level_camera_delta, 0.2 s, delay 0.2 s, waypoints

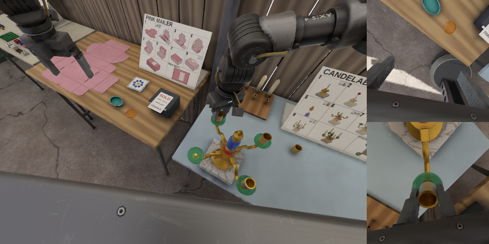R 136 455 323, 0 100 0, -93 0 -37, 29. L -366 319 402, 0 100 0, 99 0 -12, 110. Base. Camera 633, 0 84 54, 100 0 0

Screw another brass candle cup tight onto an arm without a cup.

R500502499501510500471 L501499500 B500500500
